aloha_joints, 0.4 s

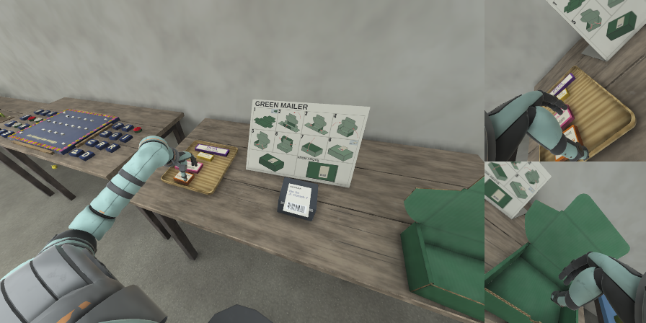R joints 16 79 -8 132 69 -82 80, 454 -332 955, 14 -1 -99, 99 -6 14, 22, tips 13 22 104, 18 57 105, 4 57 105. L joints 1 53 20 111 71 -91 49, 431 497 874, 0 0 -100, -96 -29 0, 67, tips 12 1 104, 18 -79 106, 3 -79 105. Torso joints 228. Base. Head 31 36. Camera 143 47 1357, 60 42 -68, 51 -86 -7
[0.014, 0.923, 0.348, 1.945, 1.231, -1.593, 0.859, 0.84, 0.012, 0.001, 0.104, 0.018, -0.079, 0.106, 0.003, -0.079, 0.105, 0.284, 1.384, -0.135, 2.308, 1.205, -1.431, 1.390, 0.27, 0.013, 0.022, 0.104, 0.018, 0.057, 0.105, 0.004, 0.057, 0.105, 0.228, 0.000, 0.000, 0.000, 0.541, 0.629]

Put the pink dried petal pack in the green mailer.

[0.014, 0.923, 0.347, 1.951, 1.231, -1.597, 0.865, 0.84, 0.012, 0.001, 0.104, 0.018, -0.079, 0.106, 0.003, -0.079, 0.105, 0.275, 1.386, -0.128, 2.306, 1.205, -1.423, 1.384, 0.27, 0.013, 0.022, 0.104, 0.018, 0.056, 0.105, 0.004, 0.057, 0.105, 0.228, 0.011, 0.099, -0.043, 0.541, 0.629]
